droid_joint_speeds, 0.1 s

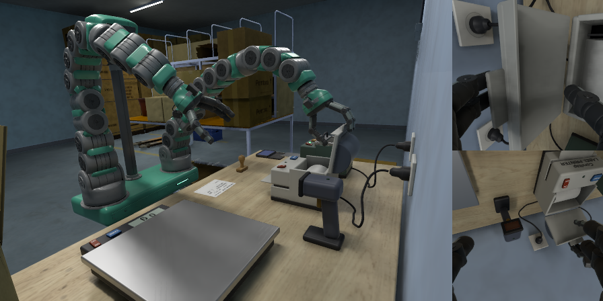R joints 11 -1 -1 28 44 14 -125, 611 -174 283, 66 32 -68, -12 94 32, 116, tips 0 -67 145, 12 66 147, -12 66 147. L joints -10 16 -1 7 -2 22 4, 882 61 234, 58 -7 -81, -80 10 -59, 72, tips 0 48 145, 12 -41 146, -12 -41 146. Camera 1009 -758 398, -53 81 -25, 85 53 -5

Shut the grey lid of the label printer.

[0.00, 0.00, 0.00, 0.00, 0.00, 0.00, 0.00, 0.08, 0.000, 0.000, 0.000, 0.000, 0.000, 0.000, 0.000, 0.000, 0.000, -0.01, -0.08, 0.02, 0.12, 0.03, -0.11, -0.01, 0.56, 0.000, -0.032, -0.001, 0.000, 0.038, 0.000, 0.000, 0.042, -0.001]
